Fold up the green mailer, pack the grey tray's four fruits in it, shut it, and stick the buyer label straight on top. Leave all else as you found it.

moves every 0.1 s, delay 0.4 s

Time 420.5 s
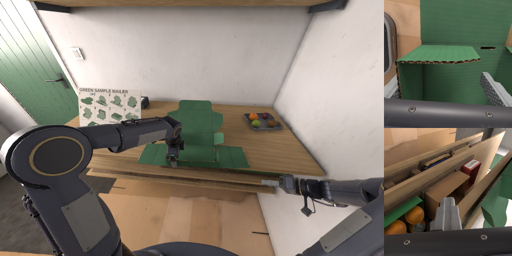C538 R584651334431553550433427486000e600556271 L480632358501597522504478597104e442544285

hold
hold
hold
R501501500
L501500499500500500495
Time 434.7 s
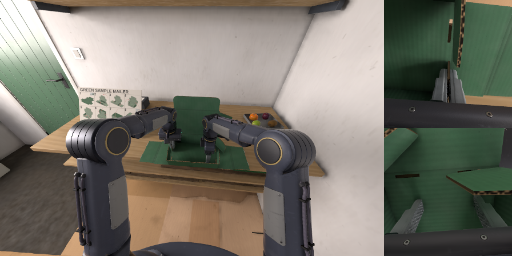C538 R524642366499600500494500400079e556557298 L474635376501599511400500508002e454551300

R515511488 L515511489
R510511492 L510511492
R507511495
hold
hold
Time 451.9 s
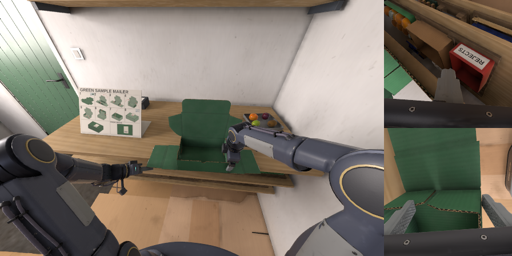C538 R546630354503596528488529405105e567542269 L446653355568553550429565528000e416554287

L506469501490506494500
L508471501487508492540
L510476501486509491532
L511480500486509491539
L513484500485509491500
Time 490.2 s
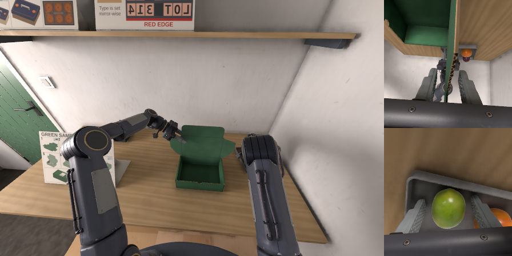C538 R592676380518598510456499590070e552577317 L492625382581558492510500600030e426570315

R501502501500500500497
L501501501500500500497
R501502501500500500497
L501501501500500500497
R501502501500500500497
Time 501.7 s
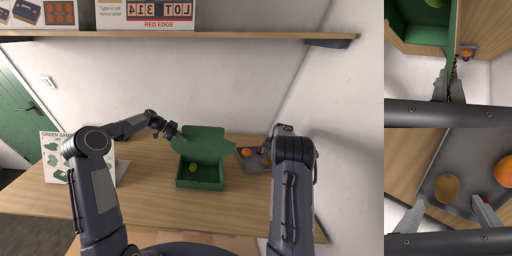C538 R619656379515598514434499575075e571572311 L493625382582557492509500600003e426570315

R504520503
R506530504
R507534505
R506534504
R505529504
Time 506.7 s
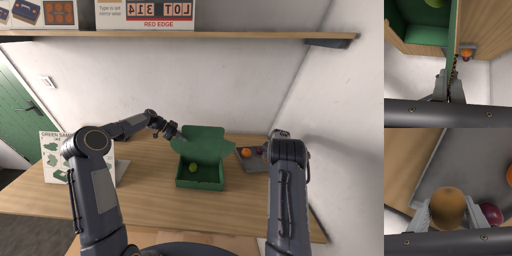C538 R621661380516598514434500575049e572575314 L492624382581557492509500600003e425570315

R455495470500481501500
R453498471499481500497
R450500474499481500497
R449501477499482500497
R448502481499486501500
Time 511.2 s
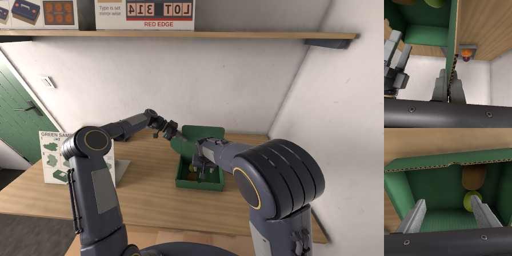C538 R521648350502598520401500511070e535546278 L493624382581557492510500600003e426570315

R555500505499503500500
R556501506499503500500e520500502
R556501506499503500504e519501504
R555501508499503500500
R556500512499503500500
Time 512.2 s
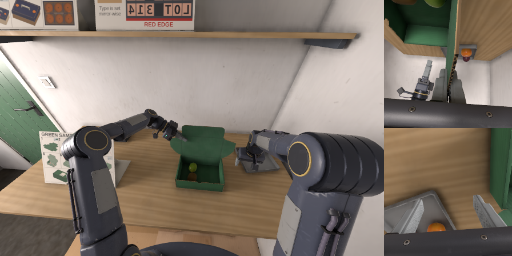C538 R577647358504599516402501521078e560548286 L492625382581557492510500600003e425570316

R516505555506505499500
R513508555506504498500
R512512551505504498500
R508520537504503499500
R504523519
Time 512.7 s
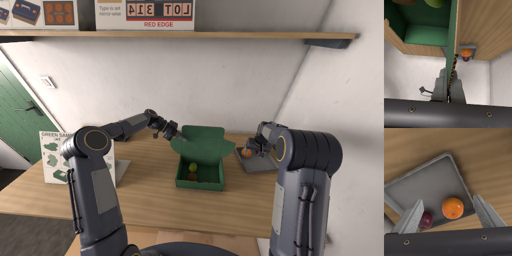C538 R591648381507597523404500529078e563560302 L493625382582557492509500600003e425570315

R502517508
hold
hold
hold
hold
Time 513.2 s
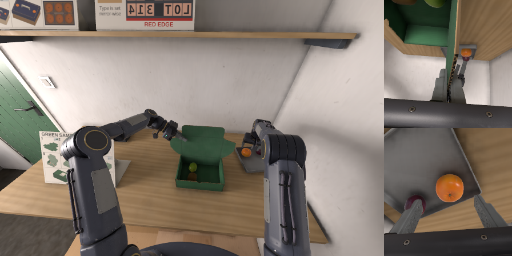C538 R594656396510596527406500533081e565572313 L493625382581557492509500600003e426570315

hold
hold
R500502500
hold
hold
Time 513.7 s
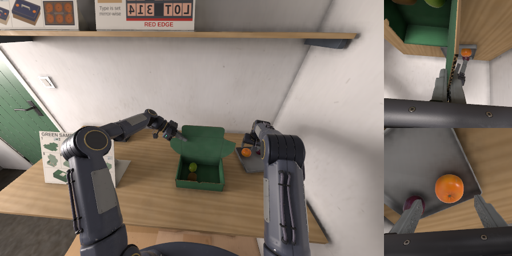C538 R594656396510596528406500533081e565572313 L493625382582557492509500600003e426570315

hold
R502510504
R503519507
R504529509
R505533511e499519512
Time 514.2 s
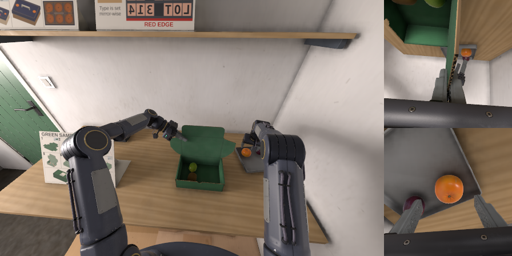C538 R594656396510596528406500533081e565572313 L493625382581557492509500600003e426570315

R505533510e499519512
R504530509e500517510
R503522507e500511506
R502516506e499507504
R502510503500500501500e498502501
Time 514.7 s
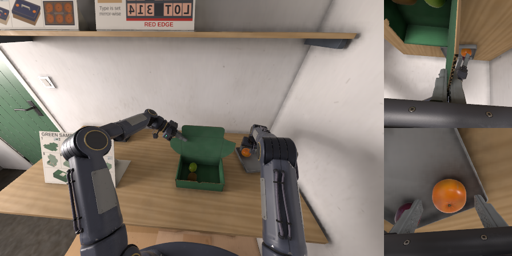C538 R595669400510596527406501533081e566581318 L493624382581557492509500600003e426570315

hold
hold
R501502501500500500497
R501502501500500500497
hold
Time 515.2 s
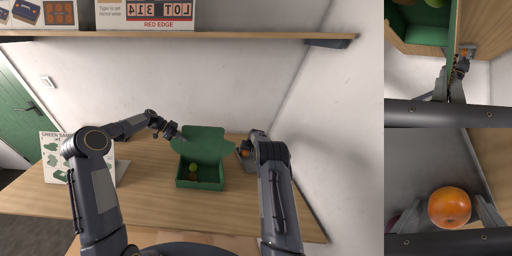C538 R596675402509596528406500533081e567586321 L493625382581557492509500600003e426570315

R501502501500500500497
R501502501500500500497
R501502501500500500497
hold
R501502501500500500497
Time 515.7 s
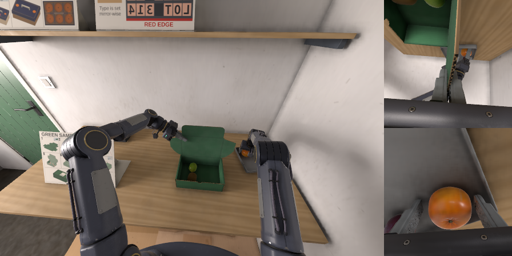C538 R596675402509596528406500533078e566586321 L493625382581557492509500600003e426570315

hold
R501502501500500500497
hold
R501502501500500500497
hold
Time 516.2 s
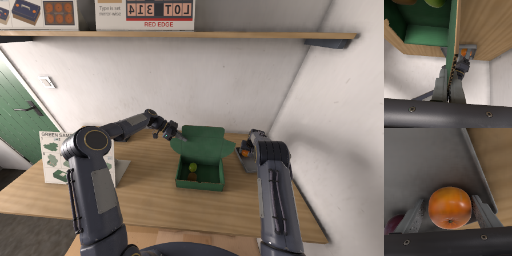C538 R596675402510596528406500533072e566586321 L493625382581557492509500600003e426570315

R501502501500500500497
hold
R501502501499500500497
hold
R501502501500500500497
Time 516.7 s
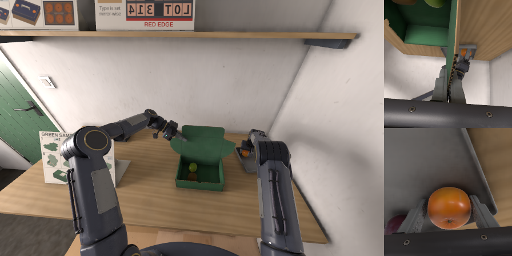C538 R596675402510596528406500533063e566586321 L493625382581557492509500600003e426570315

hold
R501502501500500501497
R501502501500500501497
R501502501500500500497
R501502501500499500497
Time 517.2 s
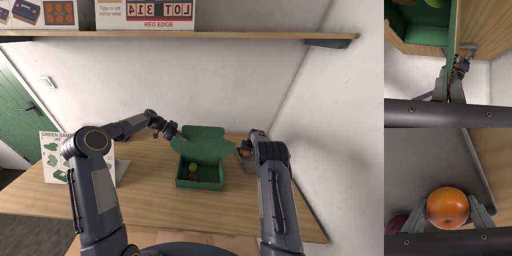C538 R596675402510596528406500533060e566586321 L493625382581557492509500600003e426570315

R501502501500499500497
R501502501500500500497
R501502501500500500497
R501502501500500500497
R501500501500500500497
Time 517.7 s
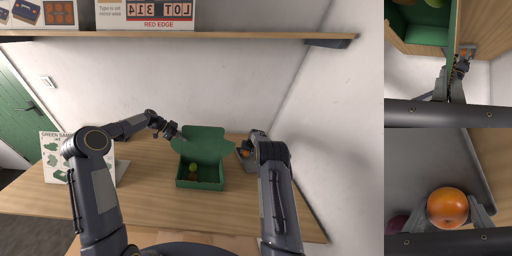C538 R596675402509596528405500532058e567586321 L493625382581557492509500600003e426570315

R500490499500500500497
R500477497500500500497
R499462494500500500497
R498454489499500500497
R496453480499499501497
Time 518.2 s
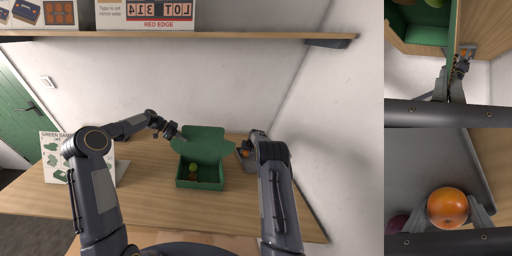C538 R596674402509596528405500532058e566585320 L492625382581557492509500600003e426570315

R496459470499498501497
R496474459498497500497
R495485451498495500497
R493496447497494501497
R490499446497493501497
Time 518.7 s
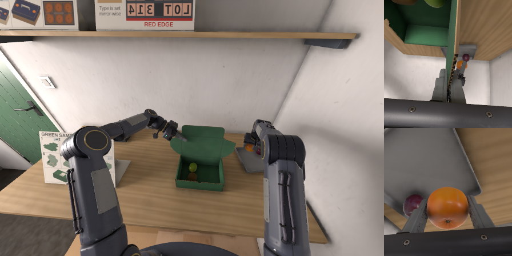C538 R594652393509596528405500531058e565568310 L493625382581557492509500600003e426570315

R481501451497493501497
R471501457497493500497
R459502471497495500497e482483474
R451503483498496500497e476489483
R447504495498497501497e473494491
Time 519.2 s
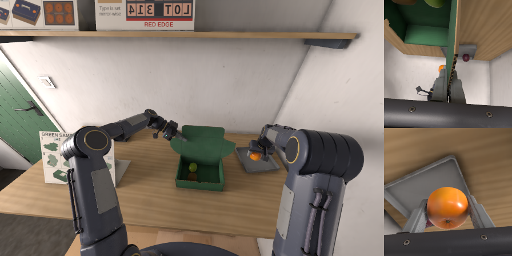C538 R588647367505597525402500521058e566551290 L493625382581557492509500600003e426570315

R445504501498497501500
R446504506
R445504506499497500500
R446504506499497500500
R447505506499497501500
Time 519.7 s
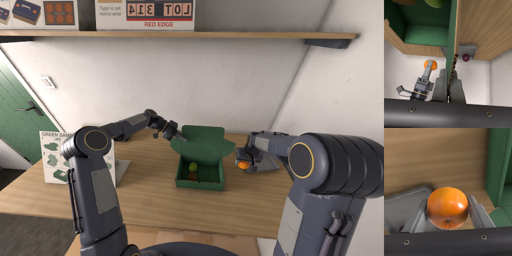C538 R564647358503597522401500514058e555546283 L493624382582557492509500600003e426570315

R452512509500498501500
R457522511500498501500
R467532513
R479538514
R489537513
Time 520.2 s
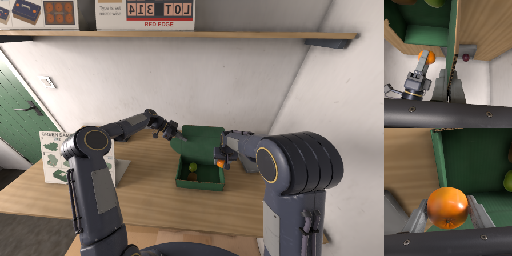C538 R536650361502598521400500510058e541549286 L493624382582557492509500600003e426570315

R494534511
R498529509
R501525507
R502519505
R501515503500500500516
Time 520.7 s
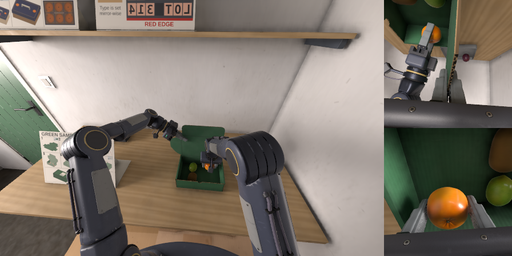C538 R525666367502598521400500509058e533559297 L493624382581557492509500600003e426569315

R501508502
R501504501
hold
hold
hold
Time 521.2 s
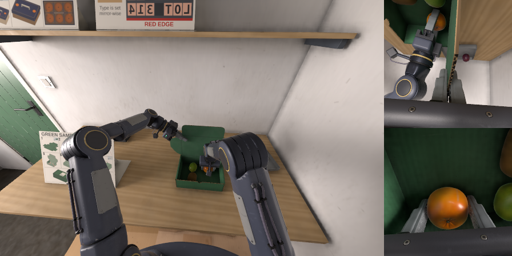C538 R525675369502598521400500508058e531564302 L493624382581557492509500600003e426569315

R501500500
R501492499
R501481497
R504469493
R509460489e505474470
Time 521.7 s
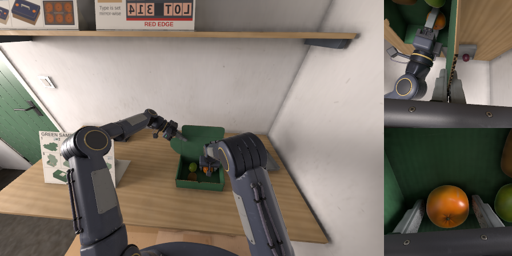C538 R525675369502598521400500508074e531564302 L493624382581557492509500600003e426569315

R517456486
R524459485
R537470488
R546482492500500500500
R554492495501500500500
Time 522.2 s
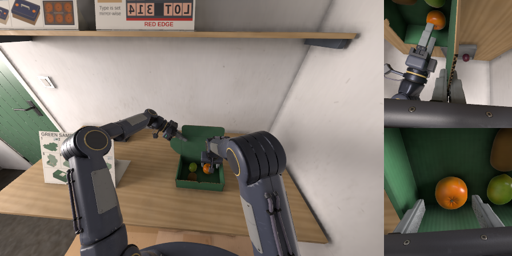C538 R528658364501598521400500508074e535554291 L493625382581557492509500600003e426570315

R555497496502500500497
R556500498501499499497
R556500500501500499500
R554500505502500500500
R555501509502500500500
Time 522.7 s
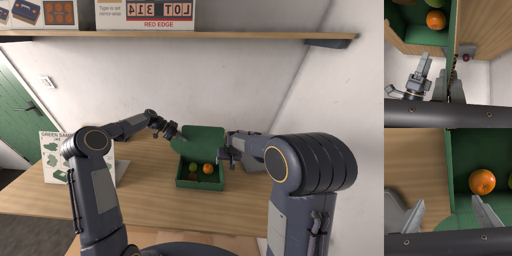C538 R550648360501597523400499508074e551546283 L493625382581557492509500600003e426570315

R554502515503500500500
R551502521505500499500
R549503527506500499500
R548503532506500499500
R546504536506500500500e516517520
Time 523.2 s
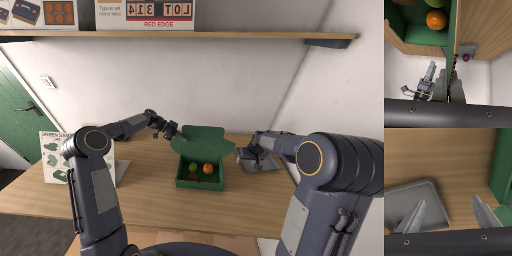C538 R578647362501596526400499508071e565548285 L492625382581557492509500600003e426570315

R543504538507500500500
R542504540507500499500
R541504540507499499500
R537509539506499500500
R534516536506500500500
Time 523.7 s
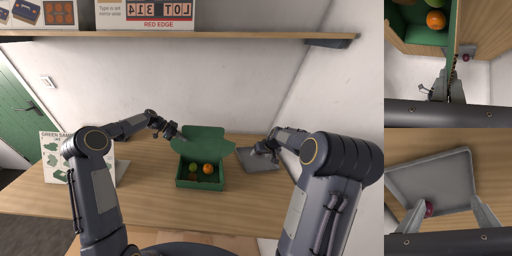C538 R602648378502593536400499507071e575557295 L492625382581557492509500600003e425570315

R522523527
R509524516
R501517508
hold
hold
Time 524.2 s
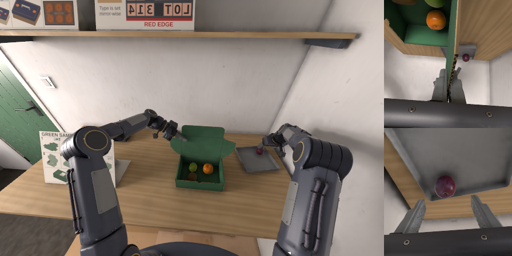C538 R619653396503589545400500507071e585572306 L492625382581557492509500600003e425570315

hold
R501510505
R501518509
R501527513500501500500
R502530514
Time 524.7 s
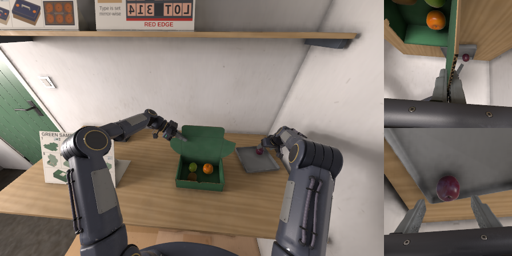C538 R619657397503589545400500507071e586575308 L492625382581557492509500600003e425570315

R502529514
R502526513
R501520511
R502516508
R502509505
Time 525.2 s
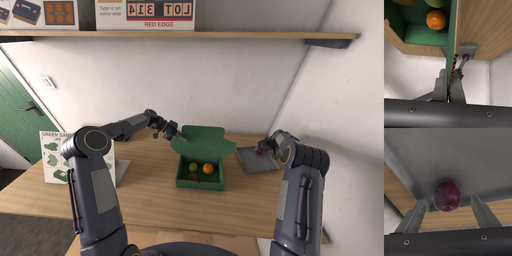C538 R619668403503589545400500508071e587585314 L493625382581557492509500600003e425570315

R501505502
hold
R501502501500500500497
R501502501500500500497
hold
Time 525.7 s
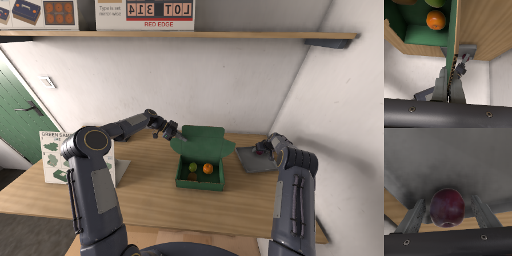C538 R619674406503589545400500508071e587591317 L492625382581557492509500600003e425570315

hold
R501502501500500500497
hold
R501502501500500500497
hold
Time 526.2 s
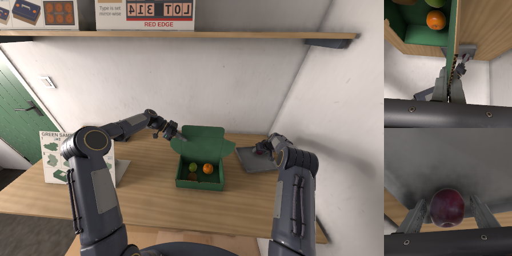C538 R619674406503589545400500508068e587591317 L492625382581557492509500600003e425570315

R501502501500500500497
hold
R501502501500500500497
hold
R501502502500500500497
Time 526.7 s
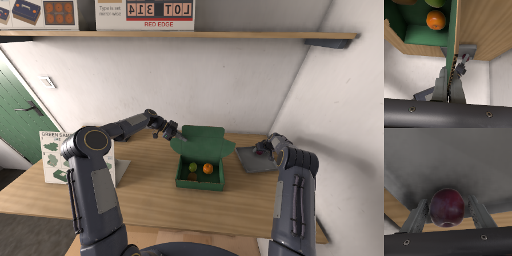C538 R619674406504589546400500508059e587590316 L492625382581557492509500600003e425570315

hold
R501503501500500500497
hold
R501502501500500500497
hold
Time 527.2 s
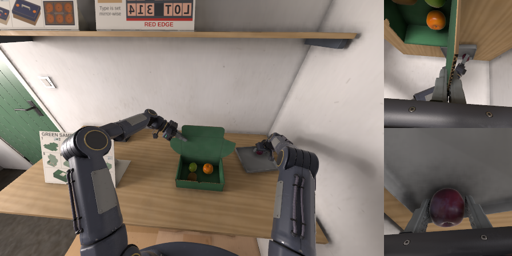C538 R619674406504589546400500508053e587591317 L492625382581557492509500600003e425570315

R501502501499500500497
hold
R501502501500500500497
R502502501500500500497
R502502501500500501497
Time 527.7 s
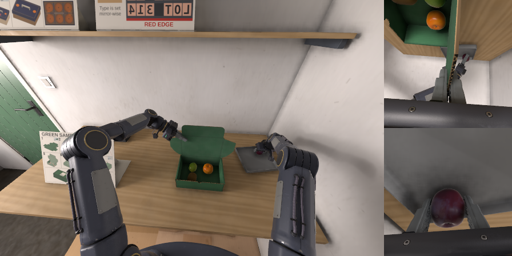C538 R619674406504589545400500508048e587590317 L492625382581557492509500600003e425570315

R501502501500500501497
R501502501500500500497
R501502501500500500497
R501502501500500500497
R501500501500500500497
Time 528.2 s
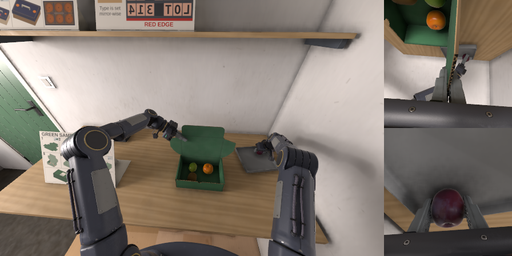C538 R620674406503589545400500508046e587591317 L492625382581557492509500600003e425570315

R500490498500499500497
R501478494500500500497
R500463489500500500497
R498456485499500500497
R491455478499500500497e485454476
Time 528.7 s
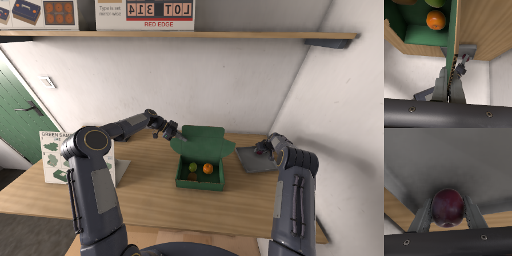C538 R619673405504589545400500507046e587589316 L492625382581557492509500600003e425570315

R484461472498500500497e481453473
R474475466497500501497e479456471
R468487462495500501497
R463497461495500501497
R461499461495500501497
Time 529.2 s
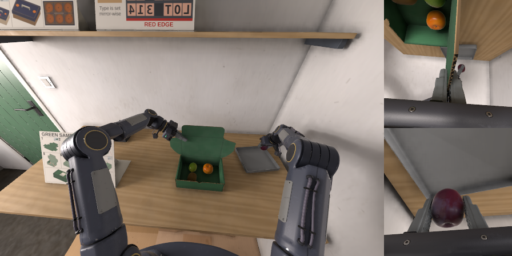C538 R615651396504589545400501508046e582570306 L492625382581557492509500600003e425570315

R462502462495500501497
R461502463494501500500
R458502464494501500500
R456502468495500501497
R453503470495500501500
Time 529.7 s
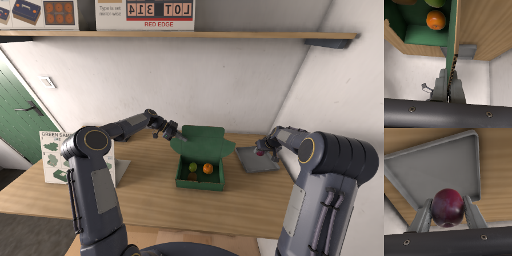C538 R597647376503592538400500508046e573554292 L493624382581557492509500600003e426570315

R452504474495500500500
R450504479496500500500
R449504482496500501500
R448504485496500501500e470494489
R448504488496500501500
